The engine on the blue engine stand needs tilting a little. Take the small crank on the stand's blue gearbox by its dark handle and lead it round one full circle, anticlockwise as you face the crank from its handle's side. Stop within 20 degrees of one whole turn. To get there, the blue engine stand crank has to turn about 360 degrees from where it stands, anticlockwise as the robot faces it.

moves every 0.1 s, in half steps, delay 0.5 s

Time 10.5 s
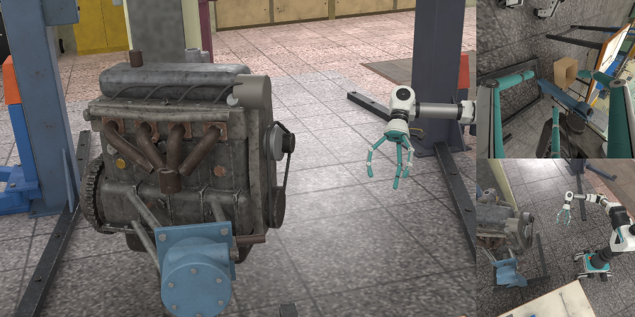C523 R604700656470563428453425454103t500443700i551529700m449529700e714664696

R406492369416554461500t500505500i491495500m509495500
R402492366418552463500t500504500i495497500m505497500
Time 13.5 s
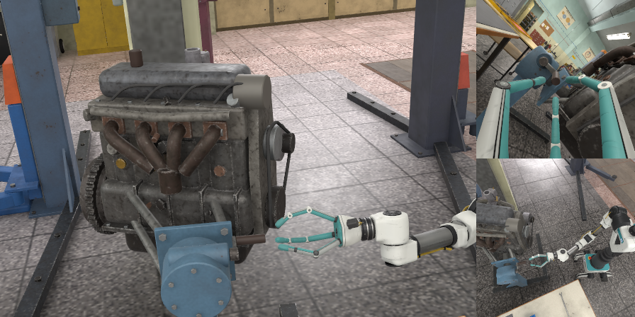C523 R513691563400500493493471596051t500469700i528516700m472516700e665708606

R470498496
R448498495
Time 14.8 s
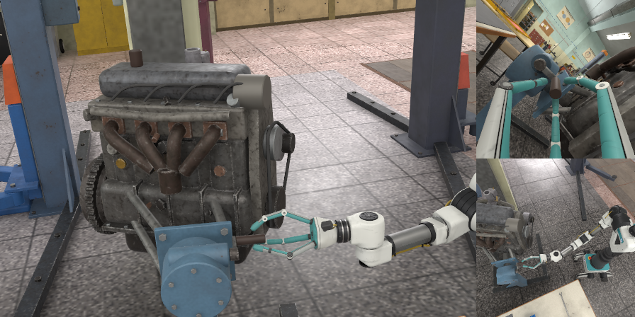C523 R496690562400500493493471596040t500474700i523513700m477513700e650701603

Rt500501500i495497500m501500500
Rt500508497i491495496m510494496
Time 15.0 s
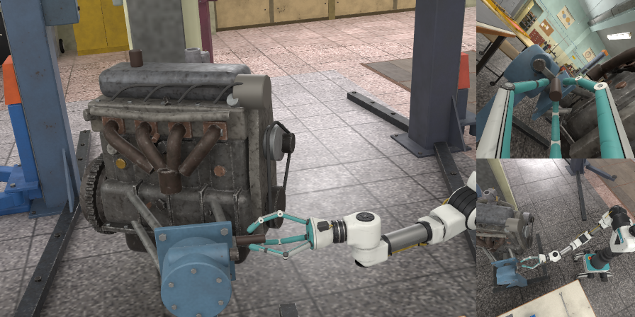C523 R494690562400500493493471596033t500478700i520511700m480512700e648700603

Rt500522491i474485487m528484487
Rt500529488i467481483m536479482
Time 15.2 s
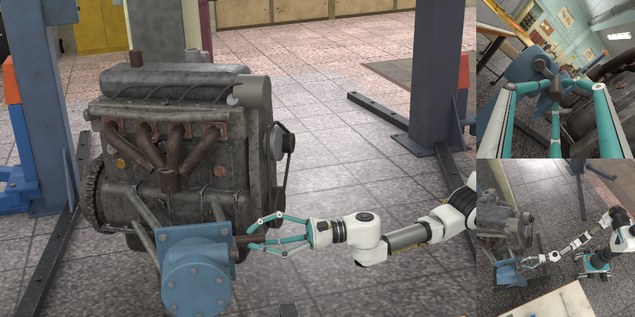C523 R494690562400500493493471596025t500482700i517509700m483510700e648699603

Rt500527488
Rt500528488i466481482m538479481
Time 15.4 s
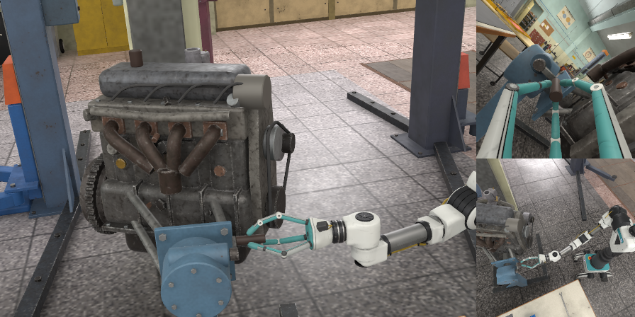C523 R494690562400500493493471596021t500485700i515508700m484509700e648699603

Rt500531486i462478478m542477477
Rt500534484i458476475m546475473
R502496500504500501500t500535483i456475473m548474471
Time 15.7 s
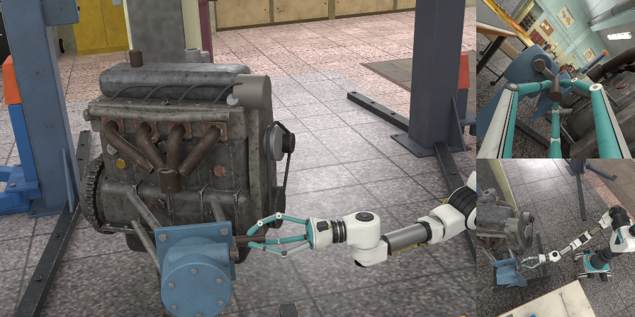C523 R494690562400500493493471596018t500486699i513507699m485509700e648699602

R502490500514500500500m548474472
R502482498530500502500e493496507
R502470496552500505500e489494511
R503456490574500505500i458475475m549476473e484490518
R505442480598498509500i460475475m551479472
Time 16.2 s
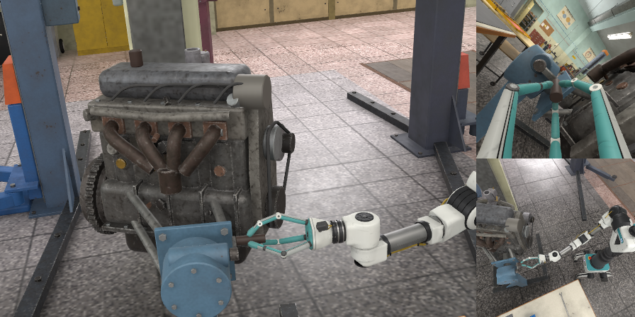C523 R494690562400500493493472596016t500488698i512507699m485508699e648699602

R506436469616498509500
R506438456630498511500
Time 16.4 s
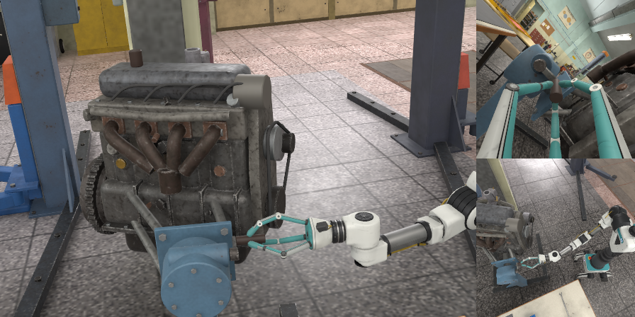C523 R494690562400500493493468595016t500488698i512507698m484507699e648699602

R507442446636500511500e453462524
R508454437638500510500m551479472e449458522
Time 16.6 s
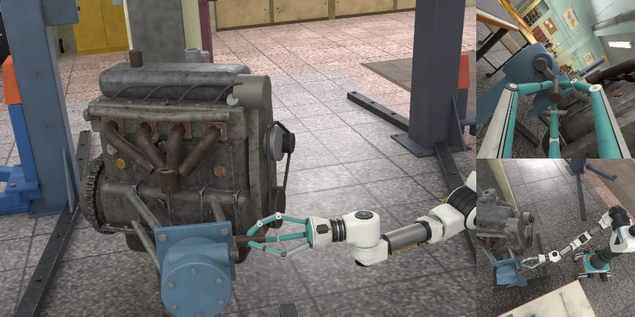C523 R494689561400501493493455589016t500487698i510507698m482505699e648699603

R509464431638500510500
R509478427638498510500
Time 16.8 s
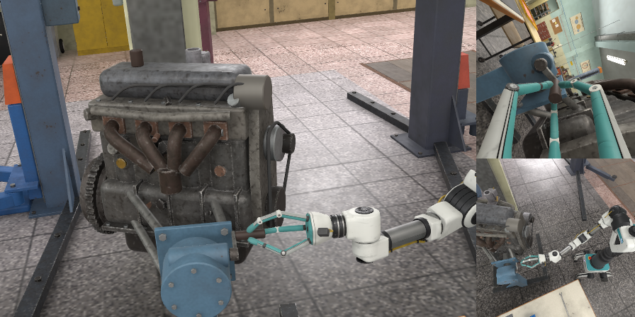C523 R494685560400501493494434575016t500487698i510507698m483506699e646698604

R508492422640498510500t499536484m551480472
R510506425640498510500
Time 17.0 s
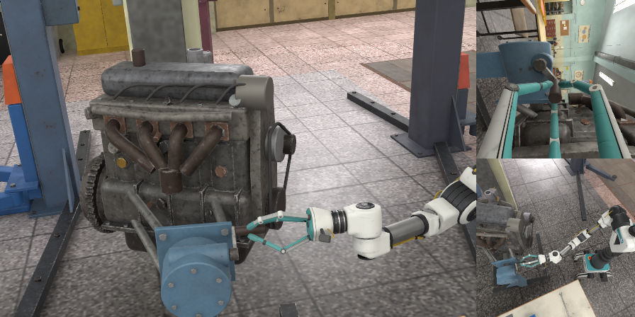C523 R494681558400500493496412548016t500487698i510507698m483506699e644697606

R509518427640498508500e459458487
R509530433638498508500e464460485
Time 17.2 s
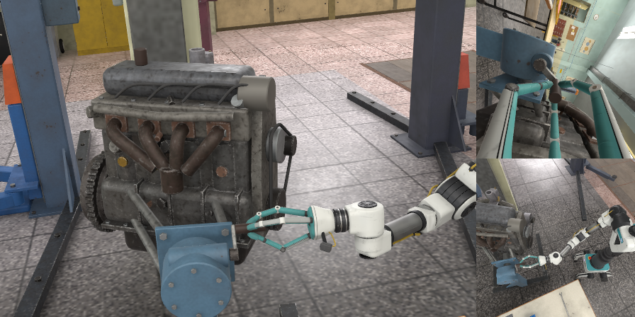C523 R494677553400500494499401513016t500487698i511506698m483506699e640694608

R508542439640498508500t499535484m552481472e468462484
R507552448640498510500e472468482
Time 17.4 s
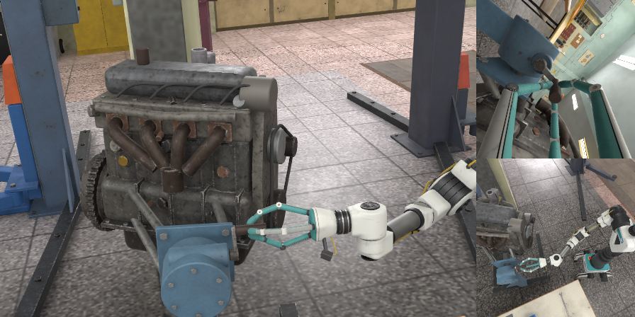C523 R495676548400500494501403476016t500487698i511506698m483506699e636691609

R505560460640498510500e478474483
R506566472640500510500e481478488
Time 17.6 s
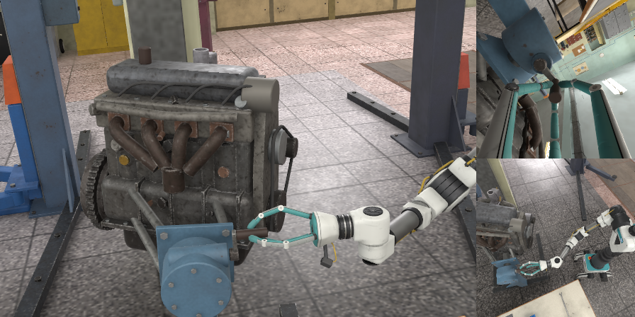C523 R495677543400500494504418442016t500487698i511507698m483506699e633688608

R504570484640500508500
R504570499640500508500t499535484i459474475m553482471
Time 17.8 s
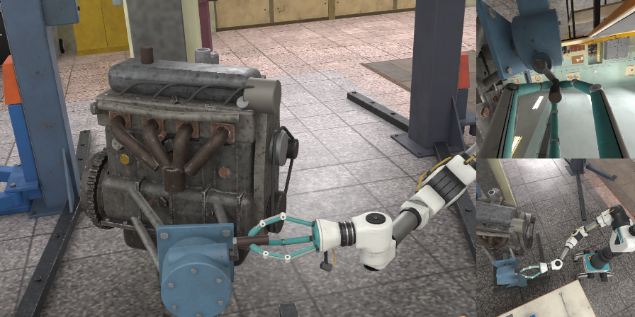C523 R495679538400500494505445417016t500487698i511507698m483506699e630685608

R502570512640500508500
R501564526640500508500
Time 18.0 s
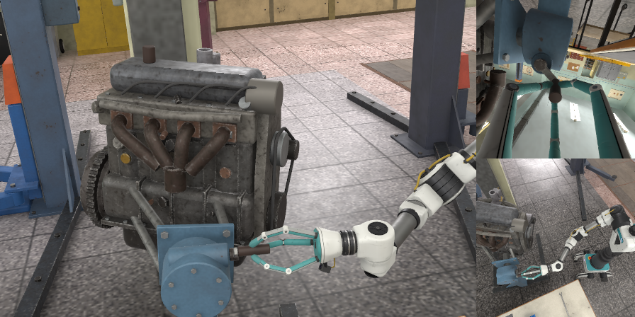C523 R496683535400500494506479402016t500487698i511507698m484507699e628682606

R501558538640500508500
R500550550640500508500t499535484
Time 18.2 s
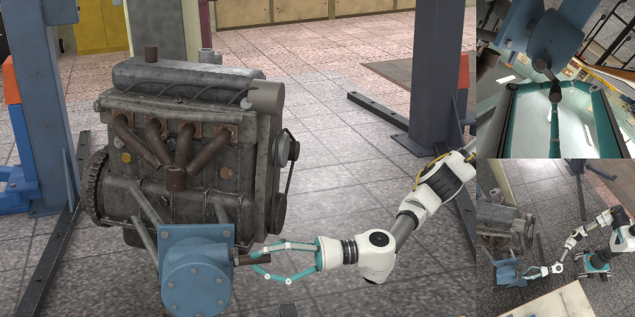C523 R496688533400499494506516401016t500487698i511507698m483507699e627680605

R499540558640500508500t499534484m553482471e488484545
R498528564640500510500t499534485i460473475e485478553
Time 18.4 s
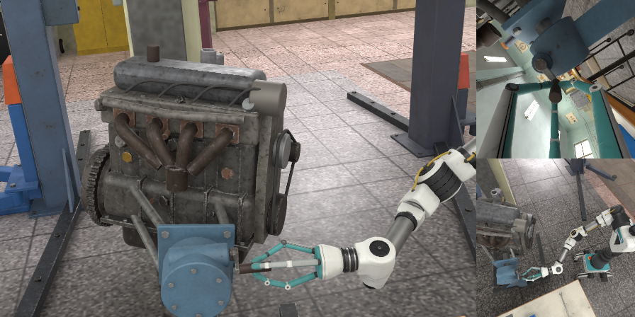C523 R496693533400499494505551414016t500487698i511507698m484507699e626679605

R499514570640502510500t499534485m554483471e482474560
R499500572640502510500t498534485i460472475e481470566
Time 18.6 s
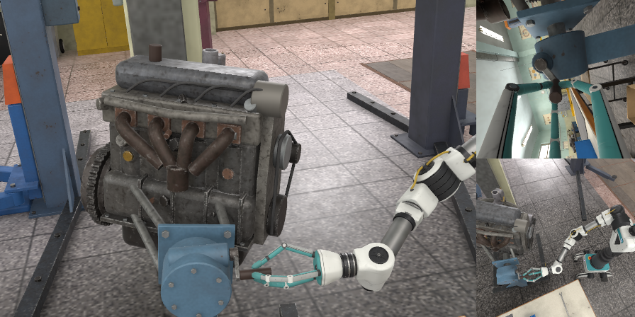C523 R496698535400499493503579438016t500488698i511507698m483507699e625678606

R499486572640502510500t498534485e479462568
R497472568640502510500t498533485e477452568
